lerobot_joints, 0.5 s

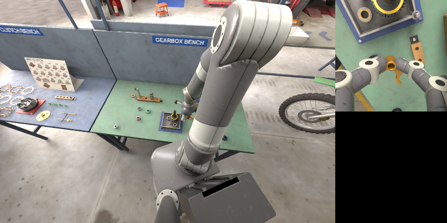R joints 38 16 16 144 -27 21 42, 363 -139 155, 5 -6 -100, 65 -75 8, 10, tips 0 -18 175, 30 106 172, 0 15 178, -30 94 177. Torso joints 917. Base. Head -19 58. Camera 6 134 892, 51 -17 -84, -33 -95 0
{"j1.pos": 38.5, "j2.pos": 15.8, "j3.pos": 16.4, "j4.pos": 144.3, "j5.pos": -27.4, "j6.pos": 20.7, "j7.pos": 41.9, "grip.pos": 6, "thumb_x.pos": 0.0, "thumb_y.pos": -18.0, "thumb_z.pos": 175.2, "index_x.pos": 30.3, "index_y.pos": 105.8, "index_z.pos": 171.7, "middle_x.pos": 0.0, "middle_y.pos": 14.9, "middle_z.pos": 177.6, "ring_x.pos": -30.3, "ring_y.pos": 94.2, "ring_z.pos": 176.7, "t1.pos": 916.5, "forward.pos": 0.0, "left.pos": 0.0, "turn_left.pos": 0.0, "pan.pos": -19.0, "tilt.pos": 57.6}

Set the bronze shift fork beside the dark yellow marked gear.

{"j1.pos": 40.1, "j2.pos": 11.5, "j3.pos": 33.9, "j4.pos": 143.2, "j5.pos": -23.5, "j6.pos": 27.6, "j7.pos": 12.6, "grip.pos": 0, "thumb_x.pos": 0.0, "thumb_y.pos": -3.1, "thumb_z.pos": 168.9, "index_x.pos": 30.3, "index_y.pos": 108.2, "index_z.pos": 170.1, "middle_x.pos": 0.0, "middle_y.pos": -8.3, "middle_z.pos": 166.2, "ring_x.pos": -30.3, "ring_y.pos": 94.1, "ring_z.pos": 176.8, "t1.pos": 916.5, "forward.pos": 0.1, "left.pos": 0.0, "turn_left.pos": 0.0, "pan.pos": -18.9, "tilt.pos": 57.6}
